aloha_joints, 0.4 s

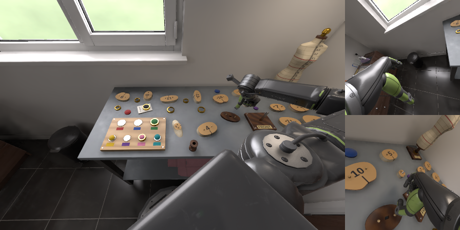R joints 81 110 -97 113 -130 82 -75, 240 -634 53, 0 0 -100, -7 -100 0, 23, tips 17 20 107, 16 73 108, 7 44 74, -10 40 66, -21 39 59. L joints 114 76 -70 99 88 -98 22, 422 417 362, 0 0 -100, -100 0 0, 96, tips 15 12 123, 21 -106 124, 4 -106 125, -13 -107 122, -28 -104 102. Torso joints 318. Base. Head -35 49. Camera 83 -45 523, 53 -37 -76, -57 -82 0
[1.994, 1.335, -1.224, 1.732, 1.541, -1.708, 0.387, 1.00, 0.015, 0.012, 0.123, 0.021, -0.106, 0.124, 0.004, -0.106, 0.125, -0.013, -0.107, 0.122, -0.028, -0.104, 0.102, 1.409, 1.924, -1.687, 1.971, -2.269, 1.423, -1.315, 0.24, 0.017, 0.020, 0.107, 0.016, 0.073, 0.108, 0.007, 0.044, 0.074, -0.010, 0.040, 0.066, -0.021, 0.039, 0.059, 0.318, 0.000, 0.000, 0.000, -0.611, 0.860]

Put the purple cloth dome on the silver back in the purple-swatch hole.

[1.995, 1.333, -1.223, 1.730, 1.541, -1.709, 0.387, 1.00, 0.015, 0.012, 0.123, 0.021, -0.106, 0.124, 0.004, -0.106, 0.125, -0.013, -0.107, 0.122, -0.028, -0.104, 0.102, 1.413, 1.899, -1.700, 1.634, -2.201, 1.357, -1.379, 0.25, 0.016, 0.020, 0.107, 0.016, 0.073, 0.108, 0.007, 0.044, 0.074, -0.010, 0.040, 0.065, -0.021, 0.039, 0.059, 0.317, 0.000, 0.000, 0.000, -0.611, 0.860]
